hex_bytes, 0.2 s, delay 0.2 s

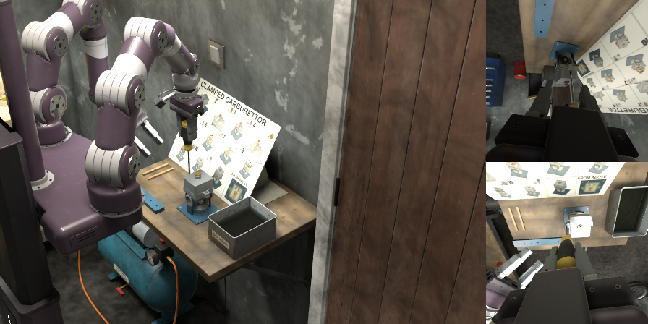R -160 993 1655, -1 100 1, 72 1 -70, 30. L -274 1065 1695, 67 69 -28, 57 -23 79, 50. Base. Camera 1255, 0 55 83, 100 0 0

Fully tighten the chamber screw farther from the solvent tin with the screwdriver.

8068008017E77F82ACFEB80080080080080080076D800800800
